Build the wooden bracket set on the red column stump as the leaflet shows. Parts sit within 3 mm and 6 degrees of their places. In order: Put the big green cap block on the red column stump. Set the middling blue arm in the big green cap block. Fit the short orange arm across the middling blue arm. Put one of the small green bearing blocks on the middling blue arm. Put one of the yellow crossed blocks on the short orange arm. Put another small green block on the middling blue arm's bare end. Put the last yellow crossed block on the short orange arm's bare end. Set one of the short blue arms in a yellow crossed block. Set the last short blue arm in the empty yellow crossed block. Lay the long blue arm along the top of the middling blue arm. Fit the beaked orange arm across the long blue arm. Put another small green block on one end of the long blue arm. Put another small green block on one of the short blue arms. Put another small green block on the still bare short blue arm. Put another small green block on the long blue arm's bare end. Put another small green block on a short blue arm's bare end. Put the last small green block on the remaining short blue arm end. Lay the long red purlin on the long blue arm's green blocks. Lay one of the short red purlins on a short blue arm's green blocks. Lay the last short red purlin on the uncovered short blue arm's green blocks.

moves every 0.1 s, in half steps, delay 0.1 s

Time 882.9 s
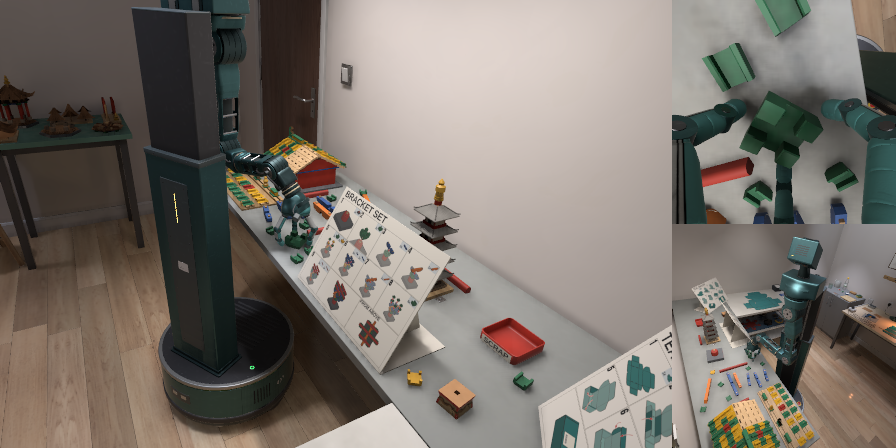C527 R477676567500600500408500540084t500450652i543525652m457525652e412621618

Rt500503500i498499500m502499500
Rt500509500i493496500m507496500
Rt500512500i490494500m510494500
Rt500502500i497498500m503498500
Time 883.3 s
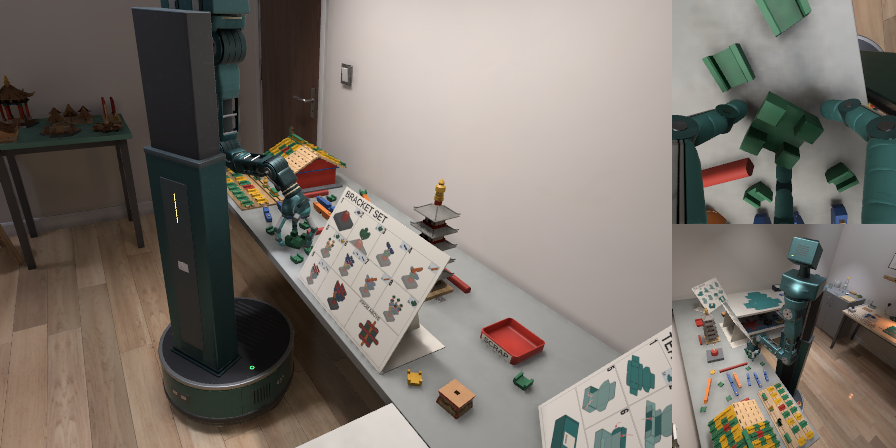C527 R477676566500600500408500540079t500453652i541524652m458524652e412621618

Rt500505499i493496499m507496499
Rt500503500i497499500m503499500
Rt500503500
Rt500504499i494497499m506497499
Rt500505498i492495498m508495498
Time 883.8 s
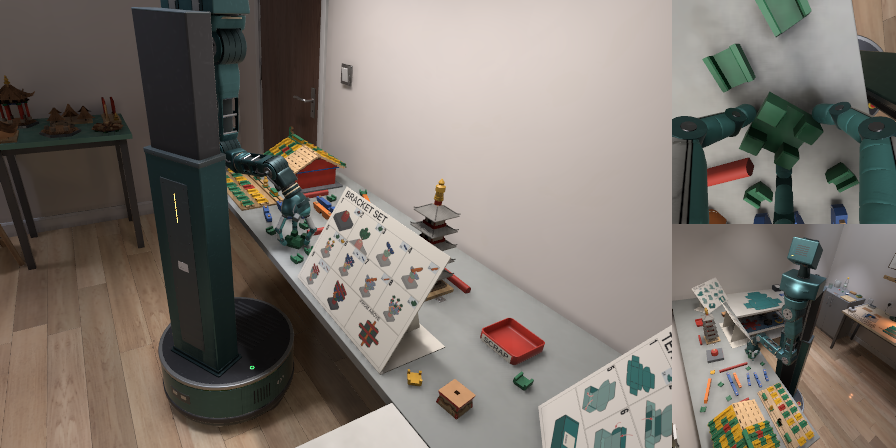C527 R477676566500600500408500540064t500460652i535520652m465520652e412621618

Rt500507499i490495498m510495498
hold
hold
hold
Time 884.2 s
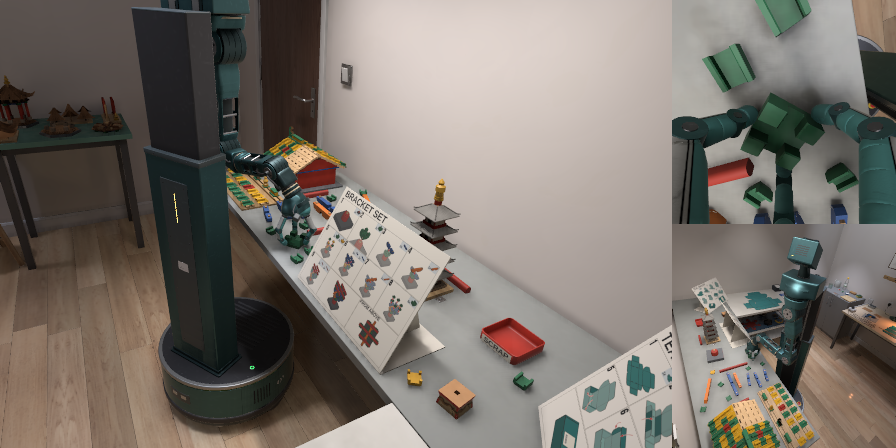C527 R477676566500600500408500540061t500462652i534520652m466520652e412621618

R502482499t500504499
R504464499i490495498m509496498
R517460501500496500500
R534464501500488500500
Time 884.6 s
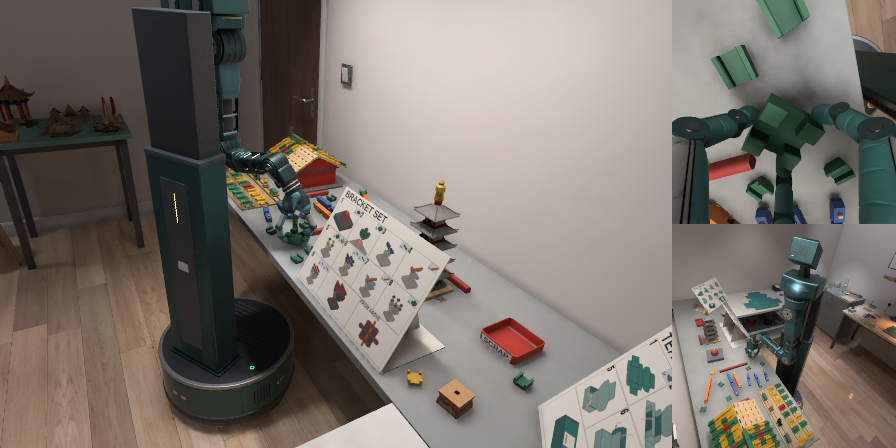C527 R478672566500600500408500540061t500463652i534520652m466520652e412621617

R565466500500480500500i490496498m509496498
R593468498500472500500i490496498m510496498
R611470498500466500500i490496498m510496498
R621470501500464500500i490496498m510496498
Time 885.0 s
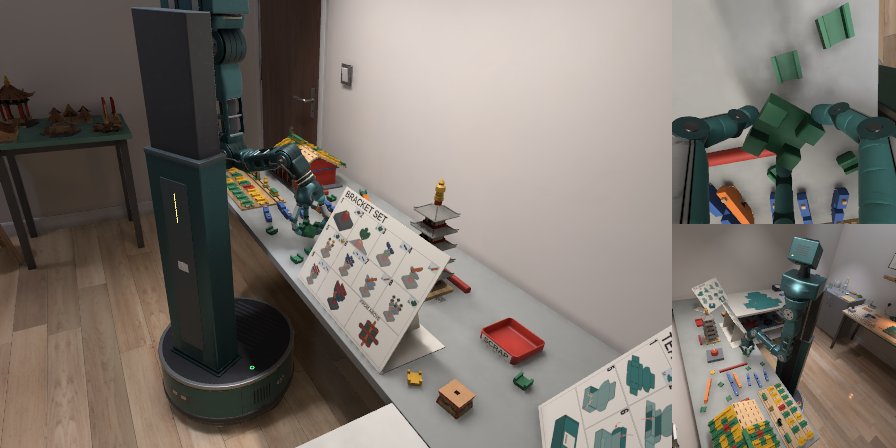C527 R488665566500600500404500529061t500463652i534520652m466520652e422621609

R622468503502462499500i490496498m510497498
R621466501502462499500i490496498m510497498
R623466500500464500500i490496498m510497498
R623466500500464500500i490497498m510497498
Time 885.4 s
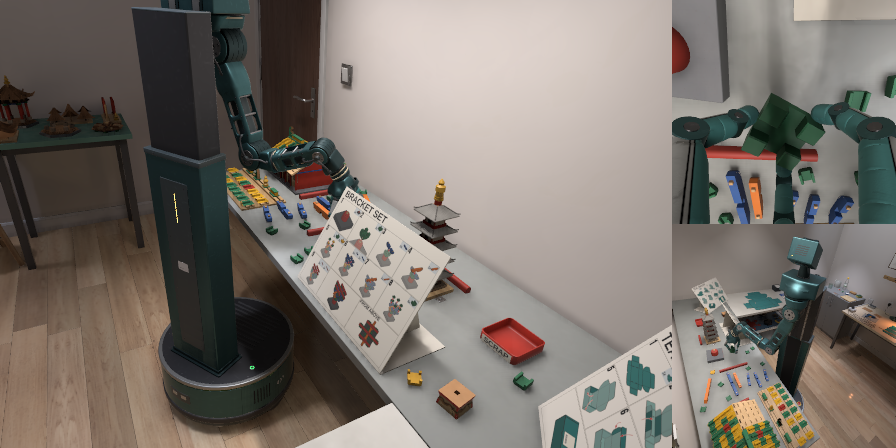C527 R514659567500600500400500502061t500463652i534520652m466520652e444616597

R618468501501464497500i490497498m510497498
R608472500501466497500i490497498m510497498
R587482500501472497500i490497498m510497498
R563494501501480497500i489497498m510497498
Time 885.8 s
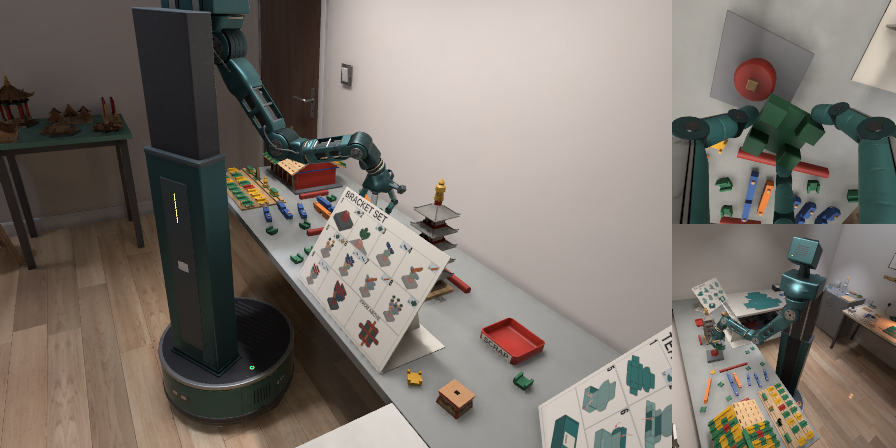C527 R543651567499600500404499471061t500463652i534520652m466520652e467602589

R534514501i489497498m510497498
R514524500499496498500i490497498m510498498
R503518498i490497498m510498498
R500506500i490497498m511498498
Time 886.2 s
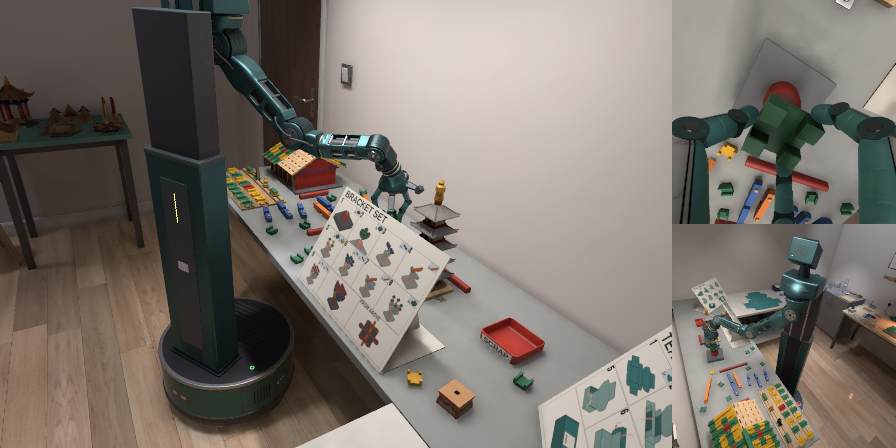C527 R553653567500600500407500462061t500463652i534520652m466520652e476594587

Ri489497498m511498498
Rt500503499i489497498m511498498
R499500498i489497498m511498498
R500504500500502500500i490497498m510498498
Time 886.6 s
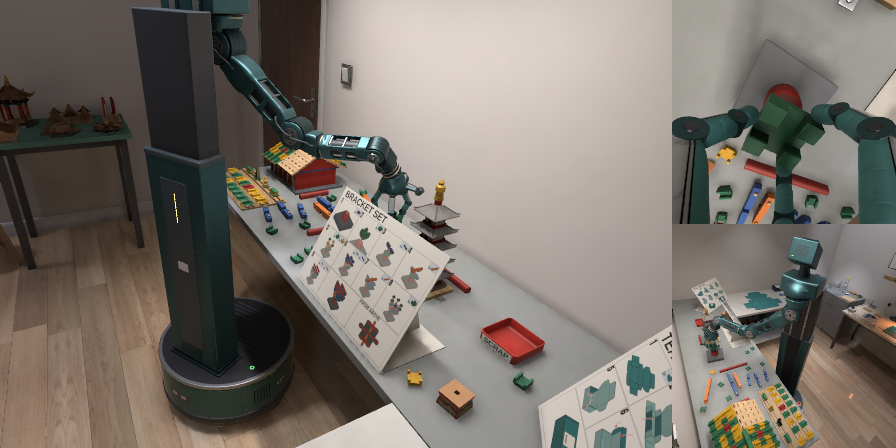C527 R553654567500600500408500462061t500463652i534520652m466520652e476594587

R500510500i490498498m510498498
R499510503500502500500i490497497m511498498
R500508500i489497498m511498498
R500506500i489498498m511498498
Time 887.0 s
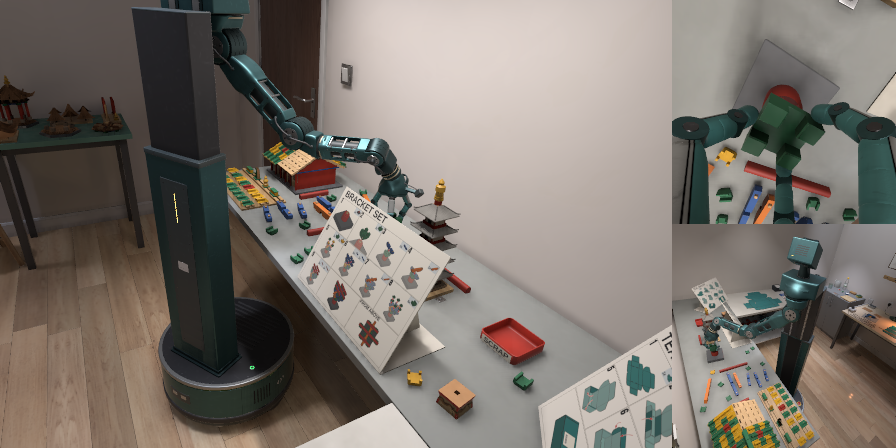C527 R553656567500600500407500463061t500463652i534520652m466520652e476594587

R500506500i490498498m510498498
R500508500i489498498m511498498
R500510500i489498498m511498498
R500510500i489498498m511498498
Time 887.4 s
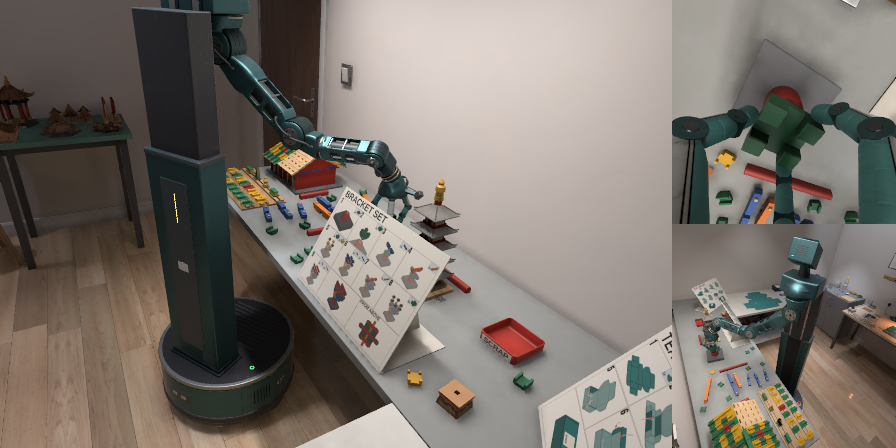C527 R553657567500600500407500463061t500463652i534520652m466520652e476594587

R498512501t500502500i490498498m511498498
R498508501i489498498m511498498
Ri489498498m510498498
Ri489498498m510499498
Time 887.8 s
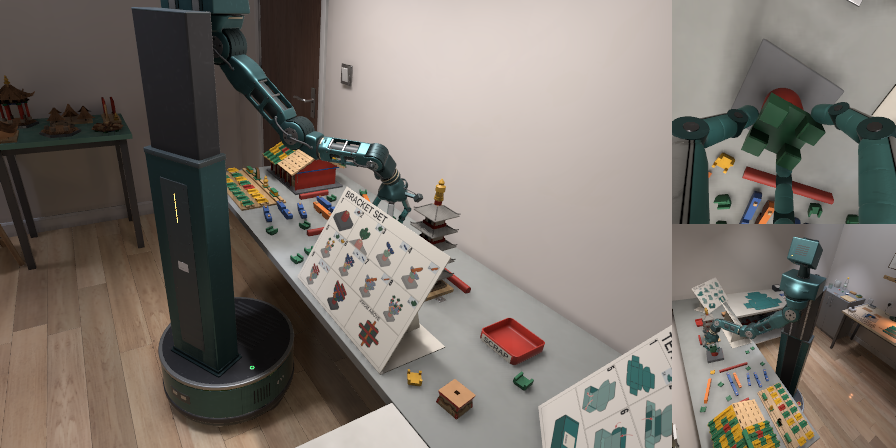C527 R553659567500600500407500463061t500462652i534520652m466519652e476594587

Ri489498498m510498498
Ri489498498m510498498
Rt500502500i494499499m506499499
Rt500501500i499500500m501500500
Rt500499500i501500500m499500500
R500500500t500498500i501501500m499501500
Rt500497500i501501500m498501500
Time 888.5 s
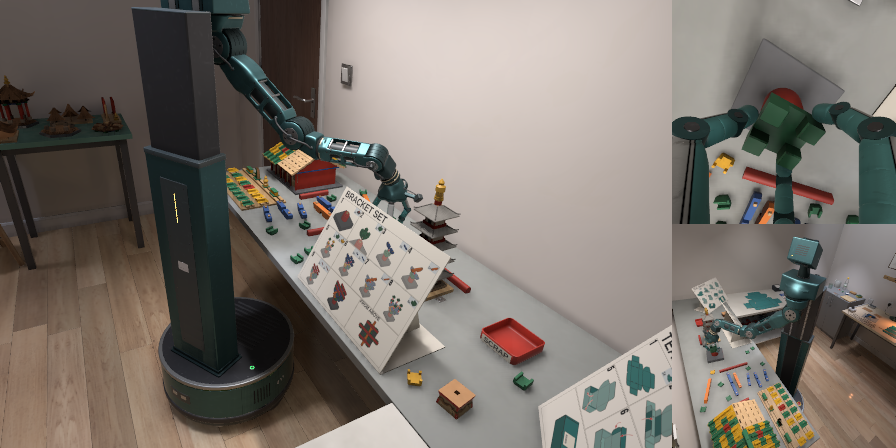C527 R553660567500600500407500463063t500462653i535520653m465520652e476594587

Rt500497500i502501500m498501500
Rt500494500i505503500m495503500
Ri504502500m496502500
Ri502501500
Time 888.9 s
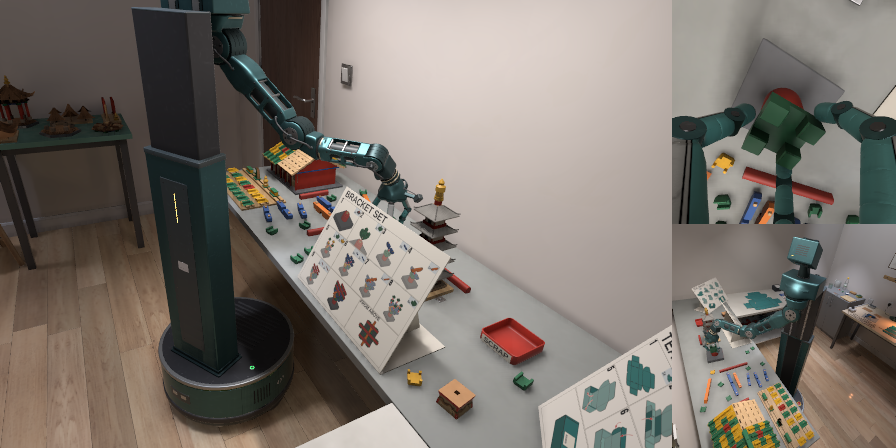C527 R553660567500600500407500463069t500458652i538522653m463521652e476594587

hold
hold
hold
R500490500
R500480500
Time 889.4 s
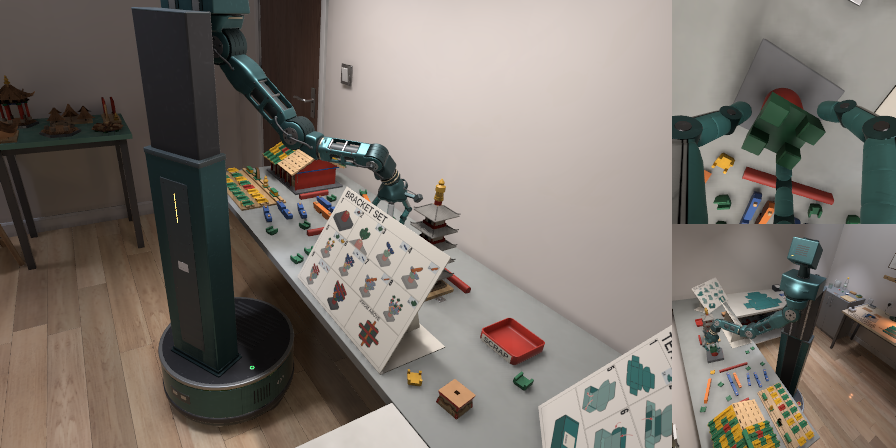C527 R553659567500600500407500463075t500455652i540523653m460523652e476594587

R498470501
R498464501
R500468500
R500478500
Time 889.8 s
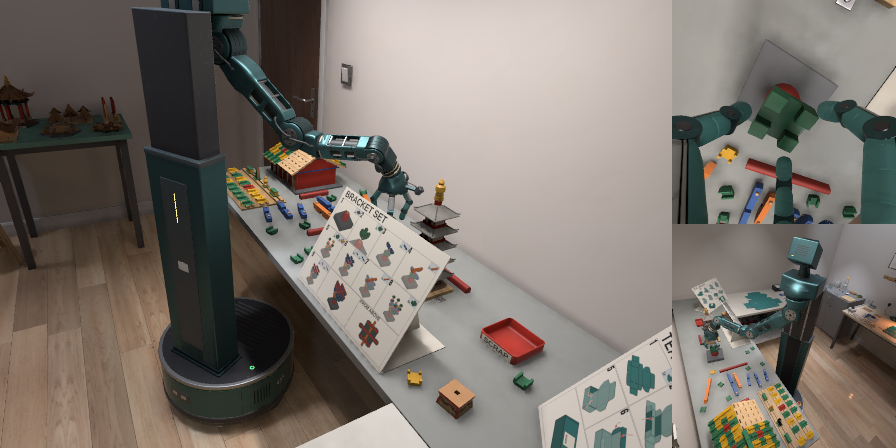C527 R553653567500600500407500463075t500455652i540523653m460523652e475594587

R500488500
hold
hold
R498484501t500503500i498499500m502499500
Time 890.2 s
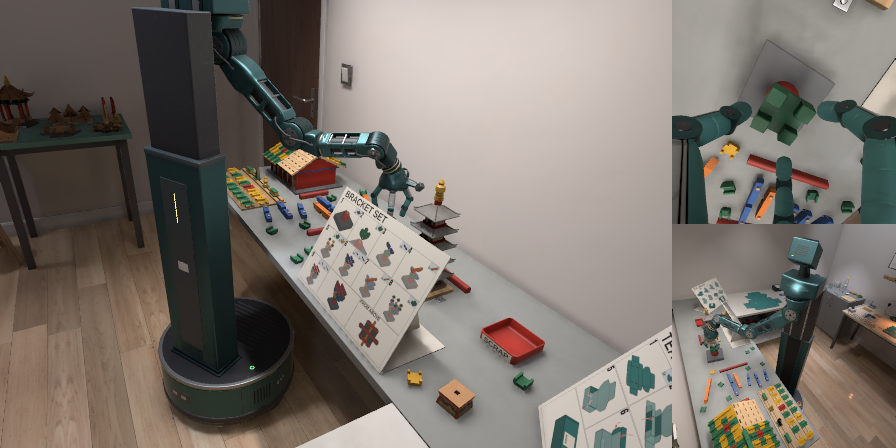C527 R553651567500600500407500463075t500455652i540523653m460523652e475594587

R495470503t500508500i493496500m507496500
R479474512t500505500i496498500m504498500
R459486522t500506499i491495499m508495499
R432502538500498500500t500502500i498499500m501499500
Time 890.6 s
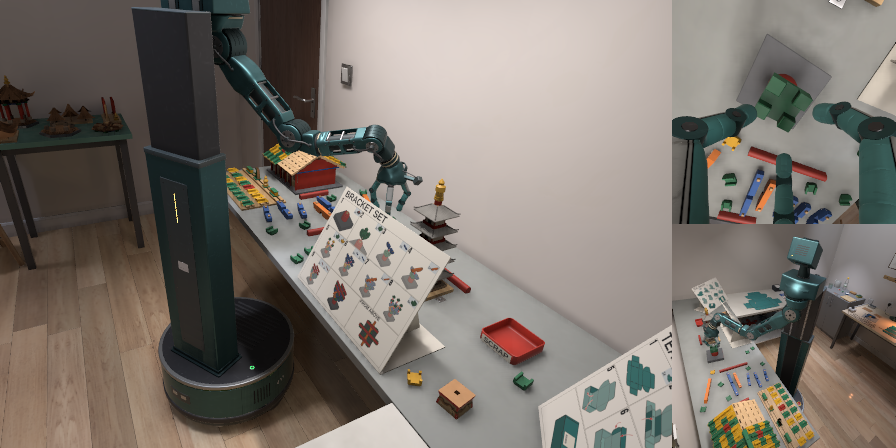C527 R550646569500600500407500463064t500461653i535520653m465520652e474596588

R412514551t500505500i496498500m504498500
R399520558501498502500t500501500m501499500
R391522560t500509497i487493496m513493496
R390522561501498502500t500502500i498499500m501499500
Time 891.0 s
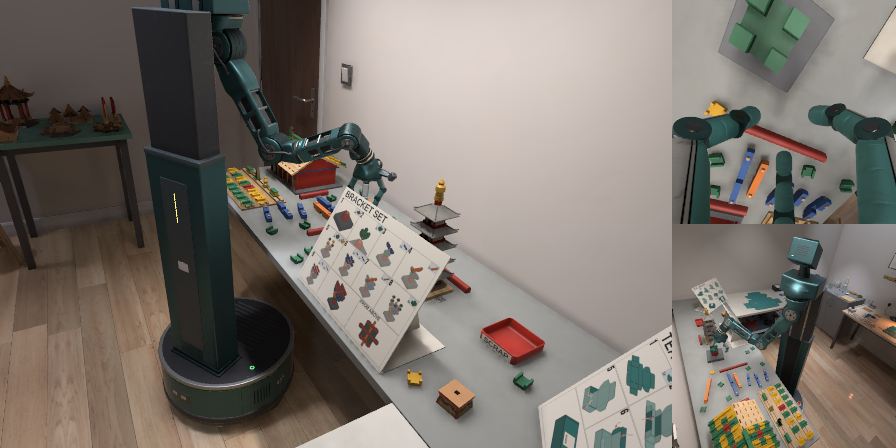C527 R533648578501600499407501462056t500464652i532518652m468518652e458610596

R391522563t500504500i495497499m504498500
R392522562501498502500t500497502i504502502m496502502
R391524560t500498501
R391522560501498502500
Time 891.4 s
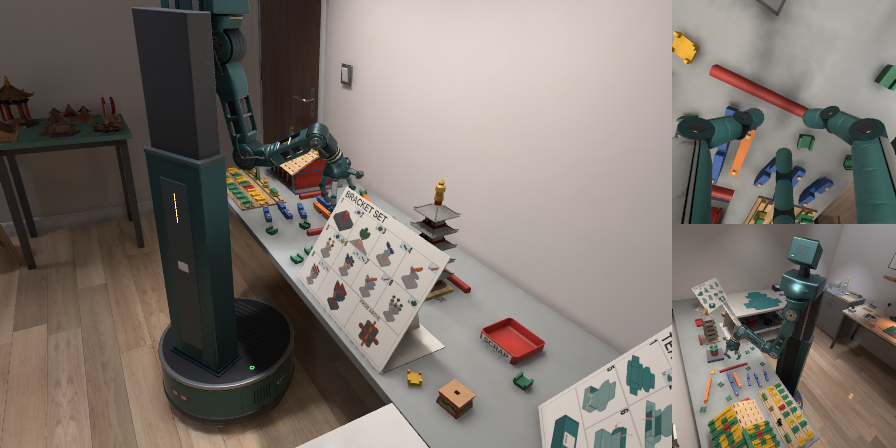C527 R509653592501600500408501461046t500468652i526515651m473516652e435619606

R391522560501496502500
R391522560
R391522560
R399520558500498500500
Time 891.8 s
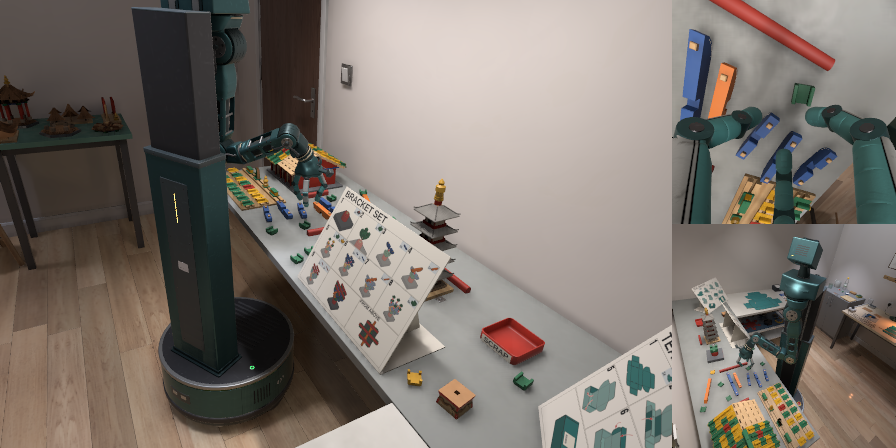C527 R482658607500600500409500459051t500466653i529517652m471517652e408621615

R411520550
R438526534
R469532518501500502500
R490522507
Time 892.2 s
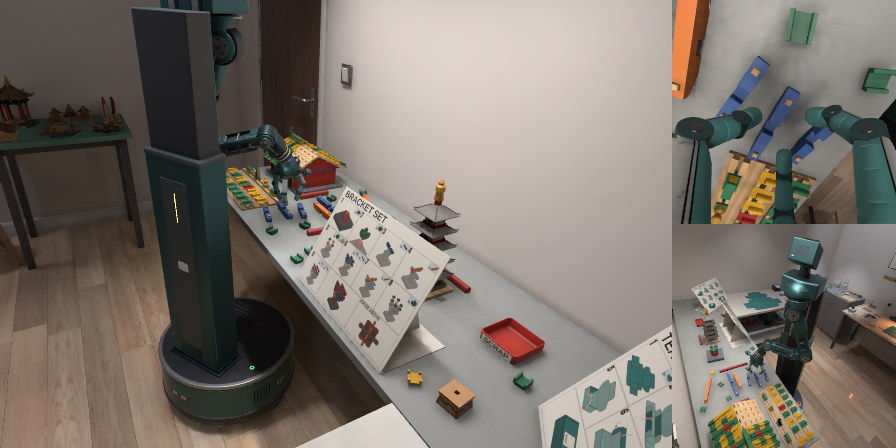C527 R466662615501600500409501458051t500466653i529517652m471517652e385614616

R498508501
hold
hold
R500514500
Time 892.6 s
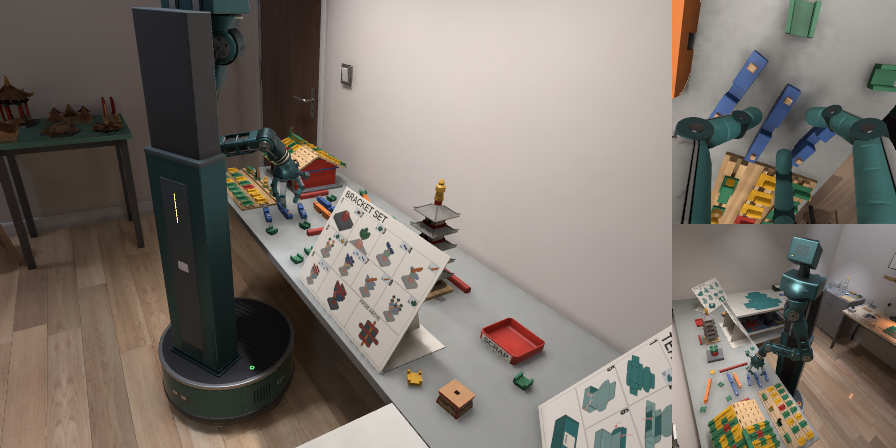C527 R465665616500600500409500458051t500466653i529517652m471517652e383614615

R501528502
R500534500
R500534500
R500532500
